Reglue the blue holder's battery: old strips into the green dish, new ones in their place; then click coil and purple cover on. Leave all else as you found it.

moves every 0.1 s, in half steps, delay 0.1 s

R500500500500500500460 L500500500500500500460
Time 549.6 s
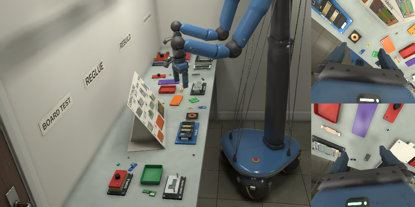C527 R516693780499600500459500591094e593658786 L513683652499600500459499591094e588647670

R503488503498500505460 L502496489497494503460
R505468507493500515460 L503488469494486507460
R507452512486500526466 L507480444486474514460
R509444514482500537500 L509472420479462523460
R512440515479500542500 L511466409472454527462
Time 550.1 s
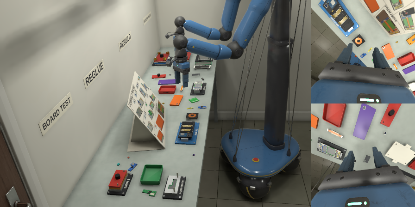C527 R517686782484598492459500591050e598659787 L513680643492599492446503584055e590648669

R512438515480500544500 L513466403466450530500
R510438516481500546500 L512466404462448529500
R510436516479500546500 L510466407461448527500
R508438516481500541500 L508466407462450525500
R507446514486500533500 L510466407461452523500
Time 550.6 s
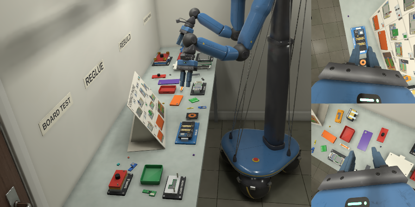C527 R520668786446580475458500591050e618661788 L516670616479586453412505547023e597652668

R505464509491500521500 L510472417468460518500
R501484504 L507478438477472513500
R500496500499500503500 L501486461486484507500
L499496485
hold
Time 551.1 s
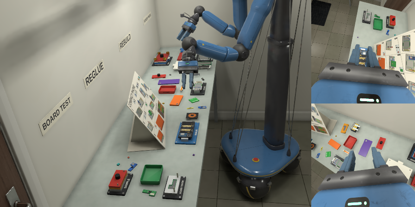C527 R521661788436571471458500591050e625661786 L518664600485571431402500521023e597651667

hold
hold
R500500500
hold
hold
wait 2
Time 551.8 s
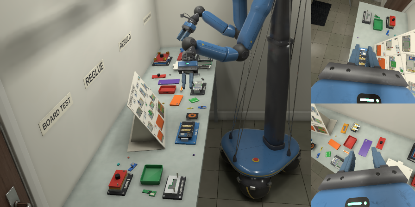C527 R521662788436571471458500591050e625661786 L518664599485571431402500521023e597651667

hold
R500502500 L500502500
R500512500e500512500 L500510500e500512500
R500524500e500526500 L500524500e500526500
R500536500e500536500 L500536500e500536500
R500546500e504540499 L500546500e503540501
R500548500e506540498 L500548500e503542501
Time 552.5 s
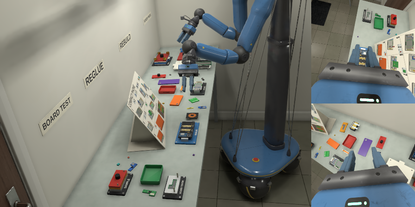C527 R521667788436571471458500591050e625666786 L518670599485571431402500521023e597656667

R502542499e502540499 L500542500e500540500
R502542499e502540499 L500540500e500540500
R501542502e502540499 L501540502e500540500
R501536502e498540501 L503536501e500540500
R500536500e498540501 L500536500e500540500
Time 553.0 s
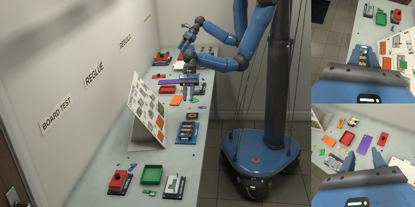C527 R521680788436571471458500591050e626677786 L518682599485571431402500521023e597667667

R500540500e500540500 L500542500e500540500
R500540500e500540500 L500540500e500540500
R500538500e500540500 L500538500e500540500
R500536500e500540500 L500536500e497538499
R500538500e500540500 L500538500e500538500
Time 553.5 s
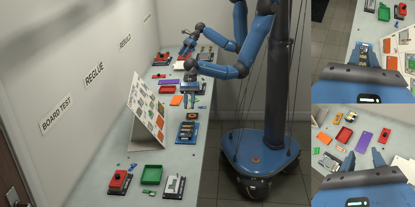C527 R521691788436571471458500591050e626688786 L518693599485571431402500521023e597679667

R500538500e500540500 L500536500e500540500
R502530499e494540502 L500530500e497538499
R500516500e492532503 L500516500e496528500
hold
hold
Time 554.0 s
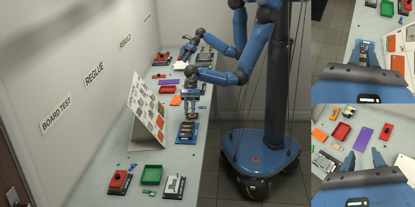C527 R521699788436571471458500591050e625699786 L518702599485571431402500521023e597689667

hold
hold
L502502499
L501506502
L501516504
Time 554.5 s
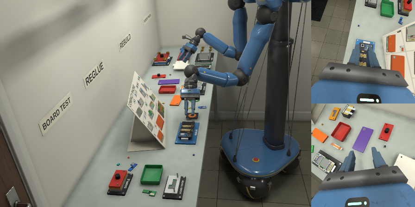C527 R521699788436571471458500591050e625699786 L518702599485571431402500521023e597689667

L502530506498500501500
L502544506496500501500
L501548502494500500500
L501542497
L500528496498498501500
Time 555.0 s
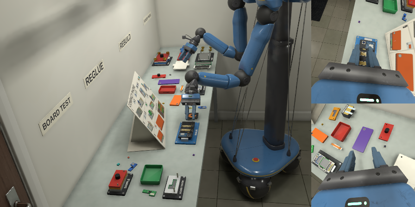C527 R521699788436571471458500591050e625699786 L519711600485569429402500521023e600691669

L500512496
L499502498
L500500500
hold
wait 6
L496520495500502500500
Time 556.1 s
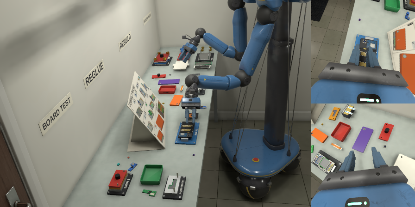C527 R521699788436571471458500591050e625699786 L518715600486568428402500520023e601691669

L492538490
L495534491
L497520497
L500510500
hold
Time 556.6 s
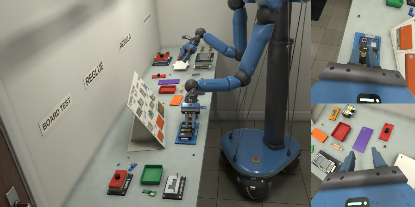C527 R521699788436571471458500591050e625699786 L517722598485568428402500521023e600691668

hold
L500498500500500500477
hold
hold
hold
hold
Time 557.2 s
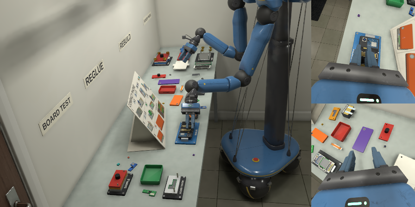C527 R521699788436571471458500591050e625699786 L517722598485568428402500521009e600691668

hold
hold
L498500501
L496492501
L490480502
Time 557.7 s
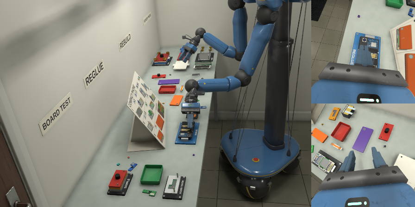C527 R521699788436571471458500591050e625699786 L517721598485568428402500521001e600691668

L484470504
L479460506
L481464505
L488476502
R502500499
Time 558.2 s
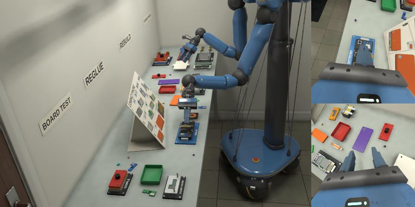C527 R521699788436571471458500591050e625699786 L514714599485568428402500521001e596689668

hold
hold
L500480500
L500458500
L500450500
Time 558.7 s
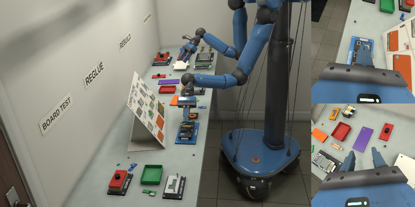C527 R521699788436571471458500591050e625699786 L513711599485568428402500521001e595688667

L499456498
L499472498
hold
hold
hold
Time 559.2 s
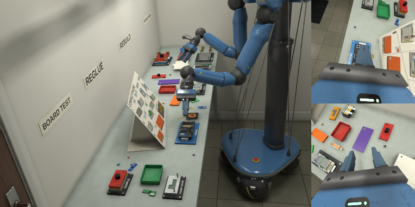C527 R521699788436571471458500591050e625699786 L513702599485568428402500521001e593687667

B501502500
B503507501
B507515503
B511523504
B514530505
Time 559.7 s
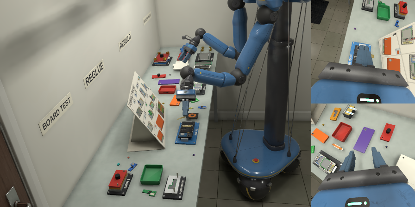C527 R520700785436570470458500591050e624699783 L513701596485568428402500520001e593687663

B517537507
B519543508
B522548508
B524552509
B525556510
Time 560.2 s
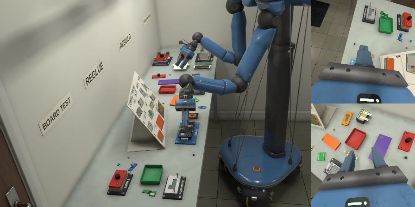C527 R513699758436571468456500590050e617699759 L510702569487568428402500518001e589687639

B526559511
B528561511
B529562511
B528562511
B527561511
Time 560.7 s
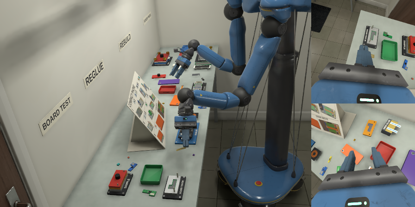C527 R503699717438571466452500588050e607699723 L508702528490568427401500514001e584687601

B526559511
B526556510
B524553510
B522548509
B520543508
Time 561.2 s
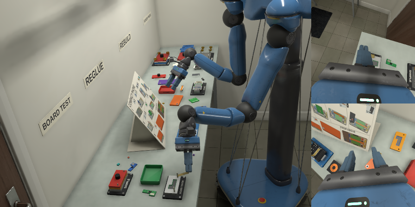C527 R495699677439571464448500586050e599699687 L508702488493568427400500510001e580687564

B517537506
B514530505
B510523504
B507516503
B504508502
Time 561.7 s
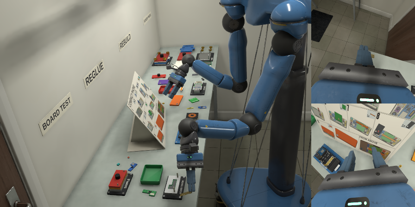C527 R491699652440571462446500584050e594699665 L509702464495568427400500507001e579687542

hold
hold
hold
hold
hold
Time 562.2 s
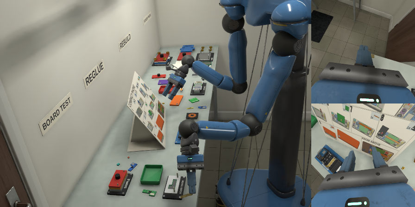C527 R491700651440571462446500584050e594699663 L509702462495568427400500507001e579687540

hold
hold
hold
hold
L489502521500502500500
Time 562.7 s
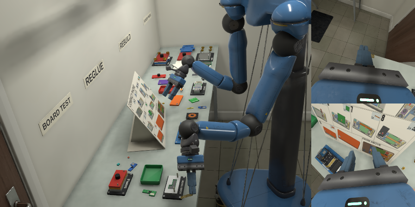C527 R491699650440571462446500584050e594699663 L509702462495568427400500507001e579687540

L473506542500504500500
L458508566500506500500
L449510583498506501500
L445510588
L443510589500504500500
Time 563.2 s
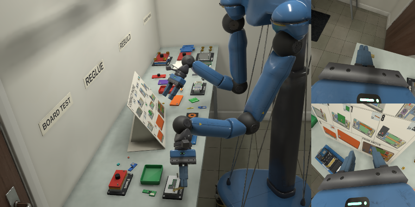C527 R491699650440571462446500584050e594699663 L501704475492567427401500511001e577687545

L443510589500504500500
L446512590
L445510588498502501500
L443510589498504501500
L443516589500504500500
